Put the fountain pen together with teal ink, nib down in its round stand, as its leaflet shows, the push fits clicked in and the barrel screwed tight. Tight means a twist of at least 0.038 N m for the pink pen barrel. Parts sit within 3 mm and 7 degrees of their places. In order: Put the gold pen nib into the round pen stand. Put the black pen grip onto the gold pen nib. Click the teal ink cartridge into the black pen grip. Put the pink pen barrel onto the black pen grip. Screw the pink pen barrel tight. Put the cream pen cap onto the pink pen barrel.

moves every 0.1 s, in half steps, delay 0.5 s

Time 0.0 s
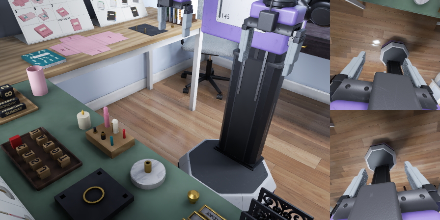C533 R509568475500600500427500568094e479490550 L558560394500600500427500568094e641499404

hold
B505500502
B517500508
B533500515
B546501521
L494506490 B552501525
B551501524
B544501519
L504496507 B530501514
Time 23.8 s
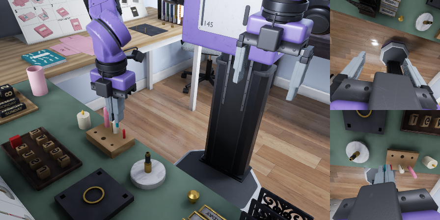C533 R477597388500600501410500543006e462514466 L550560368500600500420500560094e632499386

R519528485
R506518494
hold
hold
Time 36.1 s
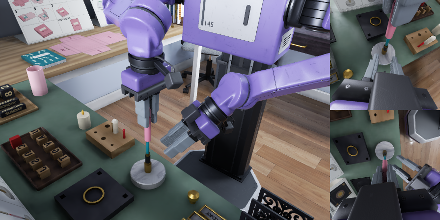C533 R494588375500600500567500574014e469542455 L503609377427567483477500597032e616533369

hold
hold
hold
R500506500
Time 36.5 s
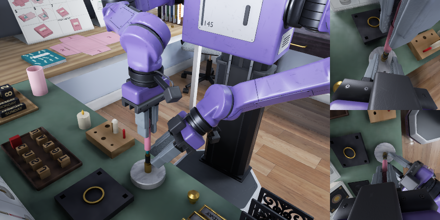C533 R493596375500600500567500575014e469546455 L495616375427567483478500597032e607538368

R500510500
R500516500
R500514500
R500512500
R500506500 L500500500
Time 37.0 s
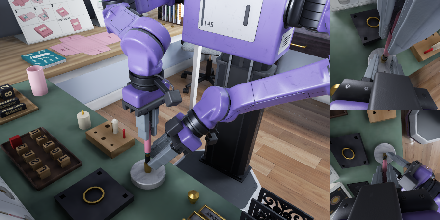C533 R493597375500600500567500575014e469546455 L495616375427567483478500597032e606539368

hold
hold
L500502500
L501502497500500500468
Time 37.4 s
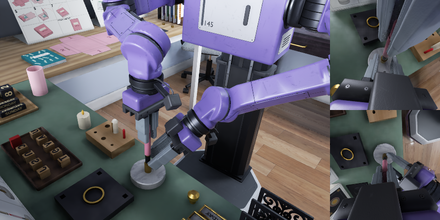C533 R493599375500600500567500575014e469547455 L495617375427567483478500597032e606539368

hold
hold
L500500500
hold
hold
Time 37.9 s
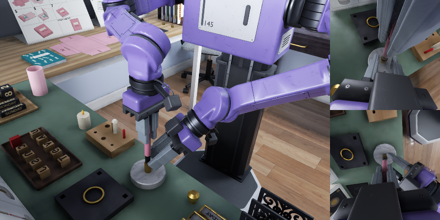C533 R493599375500600500567500575014e469547455 L495617375427567483478500597024e606539368

R500500500500530500500e500502500
R500500500500562500500
R500500500500596500500
R500500500500620500500e497480499
R500500500500632500500
R500502500500638500500e497478502
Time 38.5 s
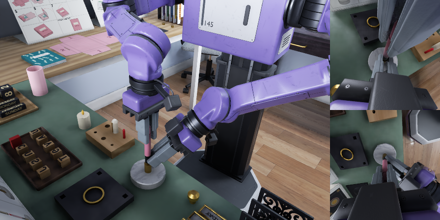C533 R493599375500600500567500574014e469547455 L495617375427567483478500597012e606539368

R500500500500640500500
R500500500500642500500e501476497
R500500500500642500500
R500500500500642500500
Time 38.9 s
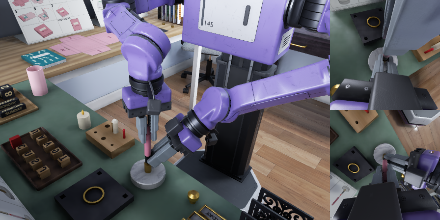C533 R493599375500600500598500522014e469545455 L495617375427567483478500597012e606539368

R498502501500642500500e502472499
R498502501502642499500
R498500501502642499500e505478497
R498500501502642499500
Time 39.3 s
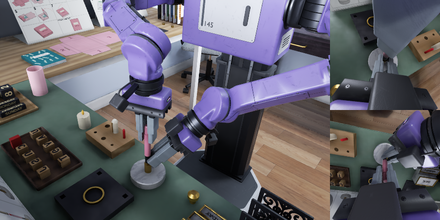C533 R494599375500600500584500446014e468540455 L495617375427567483478500597012e606539368

R498502501501642502500
R500502500501644502500e511470498
R500502500500644500500
R498502501502642499500
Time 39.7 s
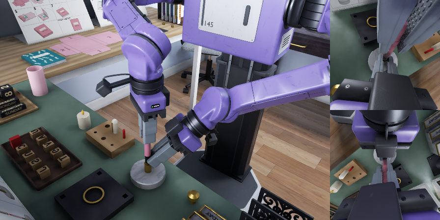C533 R494599375500600499531499405014e469537455 L495617375427567483478500597012e606539368

R498500501502642499500e512472497
R498502501502642499500
R501502502500642500500
R501502502500642500500e517468497
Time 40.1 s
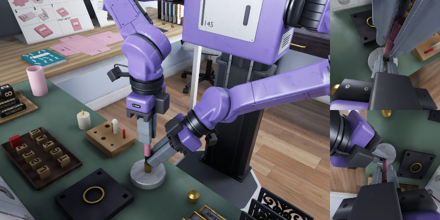C533 R494599375500600499445499416014e470531455 L495617375427567483478500597012e606539368

R501502502500642500500
R500502500502642499500e522474494
R500502500502642499500
R500502500502642499500e523476496
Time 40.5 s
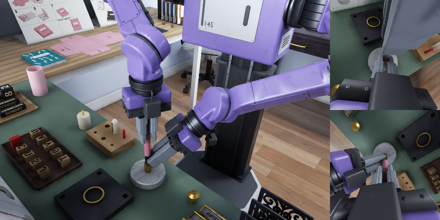C533 R493599375500600500404500471014e472527454 L495617375427567483478500598012e606539368

R501502502500642500500
R501502502500642500500
R501502502500642500500e528474496
R500502500500642500500
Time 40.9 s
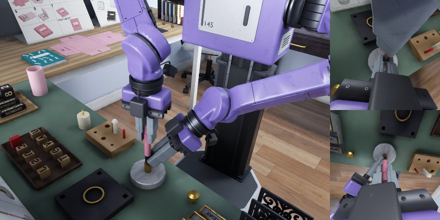C533 R493599375500600500417500556014e476521454 L495617375427567483478500597012e606539368

R500502500502642499500
R500502500500640500500e533480493
R500502500500626500500
R500502500501604502500
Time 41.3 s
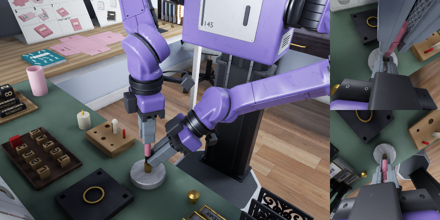C533 R493599375500600499472501596014e479517453 L495617375427567483478500597012e606539368

R500502500500568500500
hold
hold
hold
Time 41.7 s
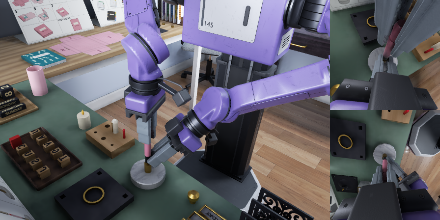C533 R493599375500600500548500588014e484514453 L495617375427567484478500597012e606539368

hold
hold
R500500500500500500511
hold
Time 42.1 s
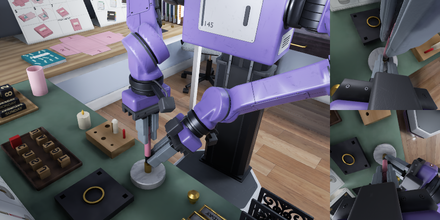C533 R493599375500600499577500563014e487511452 L495617375427567483478500597012e606539368

R499500498
hold
R500500500500484500500
R500498500501456502500
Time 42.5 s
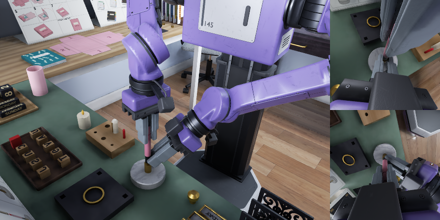C533 R493599375500600499578500563015e487511452 L495617375427567483478500597012e606539368

R500498500501422502500e478514501
R500498500500392500500
R500500500500374500500
R500500500500364500500
R500500500500360500500e468526505
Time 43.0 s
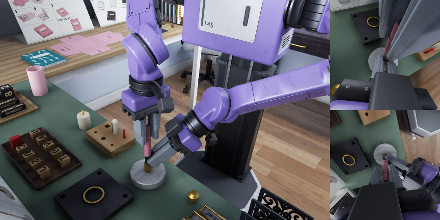C533 R493600375500600499577500564025e487511452 L495617375427567483478500597012e606539368

R500500500500358500500
R500500500500358500500
R500500500500358500500e471530505
R500500500500358500500
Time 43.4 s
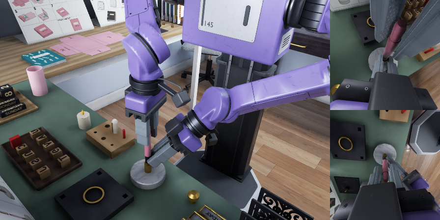C533 R493599375500600500536500593025e483514453 L495617375427567483478500597012e606539368

R500500500500358500500
R498500501500358500500e477532504
R500500500500358500500
R500500500500358500500e480536505
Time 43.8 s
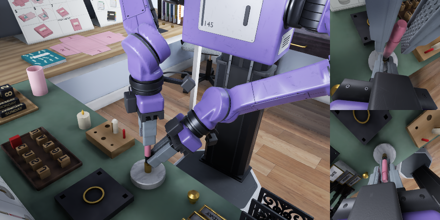C533 R493599375500600500459500591025e479518453 L495617375427567483478500597012e606539368

R500500500498358501500
R500500500498358501500
R500500500498358501500e484530505
R500500500500358500500
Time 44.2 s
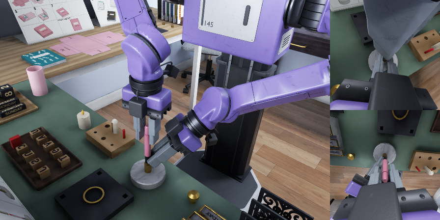C533 R493599375500600500406500535025e475522454 L495617375427567483478500597012e606539368

R500500500500358500500e487536505
R498500501500358500500
R498500501498358501500e489534502
R500500500498358501500
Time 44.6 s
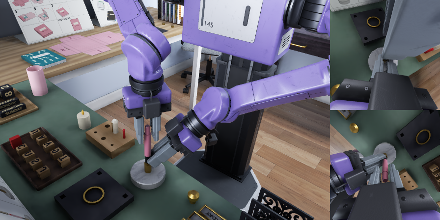C533 R493599375500600500414500449025e471528454 L495617375427567483478500597012e606539368

R500500500498358501500e494530501
R500500500499358503500
R500500500501358502500e498530501
R500500500500358500500
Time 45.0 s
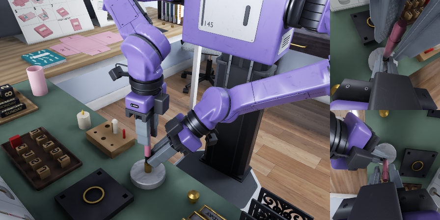C533 R493599375501600500466500406025e470533455 L495617375427567483478500597012e606539368

R500500500500358500500e500536500
R500500500500358500500
R500500500500358500500
R500502500498358501500e499528503
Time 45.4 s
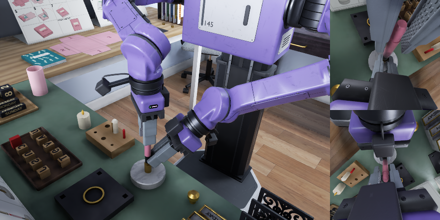C533 R493599375500600500552500415025e469538455 L495617375427567483478500597012e606539368

R500500500498358501500
R500500500500366500500e502528503
R498500501500384500500
R500500500500414500500
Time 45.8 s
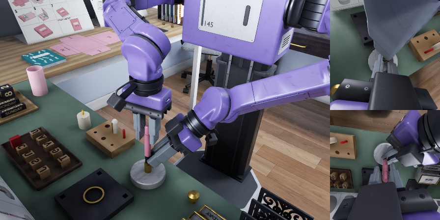C533 R493599375500600500595500467025e469542455 L495617375427567483478500597012e606539368

R500500500500448500500
hold
hold
R500500500500500500475
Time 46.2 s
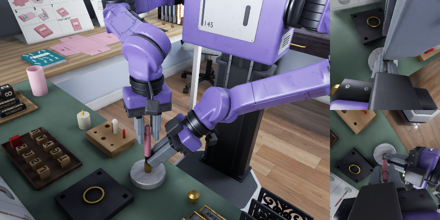C533 R493599375500600500590500544025e469546455 L495617375427567483478500597012e606539368

hold
hold
R500500500500500500500
hold
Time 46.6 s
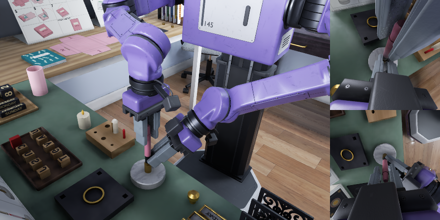C533 R493599375500600500567500574025e469548455 L495617375427567483478500597012e606539368

hold
R500500500500528500500
R500502500500560500500e498492501
R500502500500596500500
R500502500500620500500e499486498
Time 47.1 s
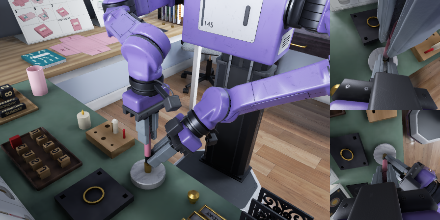C533 R493599375500600500567500574014e469548455 L495617375427567483478500597012e606539368

R500502500500634500500
R500502500500640500500
R500502500500642500500e498478501
R500502500500642500500
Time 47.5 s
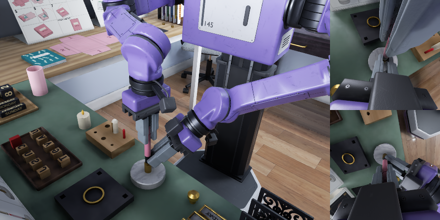C533 R493599375500600500584500555014e469547455 L495617375427567483478500597012e606539368

R498502501500642500500
R498502501500642500500e500476500
R498502501500642500500
R498502501502642499500
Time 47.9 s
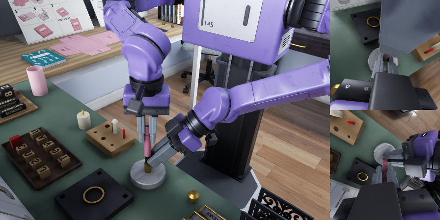C533 R494599375500600500598500483014e469543455 L495617375427567483478500597012e606539368

R498502501502642499500e504472500
R498502501502642499500
R500502500500642500500e506472499
R500502500501638502500
